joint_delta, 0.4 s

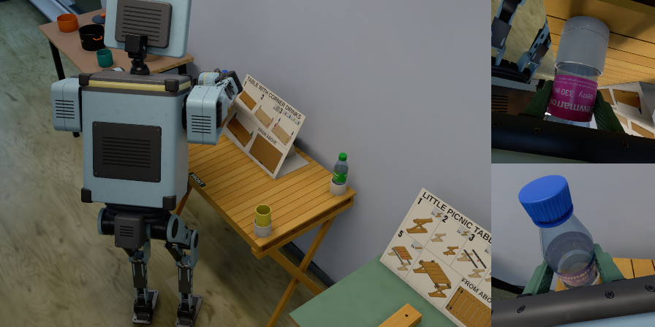R joints 105 8 -117 54 -150 66 -70, 751 -188 831, 75 -45 -49, -51 -86 1, 56. L joints 94 25 -90 60 -44 88 70, 474 89 830, -62 -60 -51, 69 -72 0, 56. Torso joints 417. Base. Camera -1535 -625 2251, 77 11 -63, 14 -99 -1

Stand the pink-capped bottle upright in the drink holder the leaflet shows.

R502501500504500502501527 L502500498503498499505527 B500500500
